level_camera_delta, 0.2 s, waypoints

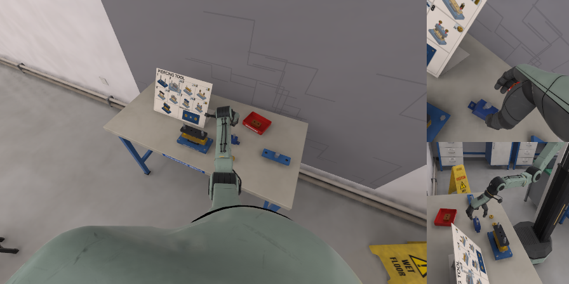R 87 793 685, 0 100 0, 44 0 90, 68, tips 20 13 148, 31 99 150, 8 99 149, -13 49 79. Base. Camera 1713, 0 81 59, 100 0 0

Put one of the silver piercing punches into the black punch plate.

R500508500500500500489t500508500i500493500m500493500r500500500 B500500500
